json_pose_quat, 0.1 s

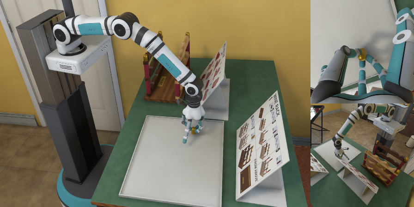R 734 -44 48, 0 0 -100, 98 21 0, 17, tips 0 -16 146, 105 -34 136, 10 14 146, -10 14 146, -106 -34 135. Base. Camera 1048 -1117 1043, -35 72 -60, 92 38 -7
{"arm": {"position": [0.734, -0.044, 0.048], "rotation": [0.000, 0.628, 0.779, -0.001], "gripper": 0.017, "thumb": [0.000, -0.016, 0.146], "index": [0.105, -0.034, 0.136], "middle": [0.010, 0.014, 0.146], "ring": [-0.010, 0.014, 0.146], "little": [-0.106, -0.034, 0.135]}, "base": [0.000, 0.000, 0.000]}

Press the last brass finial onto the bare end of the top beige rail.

{"arm": {"position": [0.732, -0.041, 0.085], "gripper": 0.002, "thumb": [0.000, 0.013, 0.124], "index": [0.099, -0.032, 0.140], "middle": [-0.006, -0.009, 0.127], "ring": [0.006, -0.009, 0.127], "little": [-0.100, -0.032, 0.140]}}
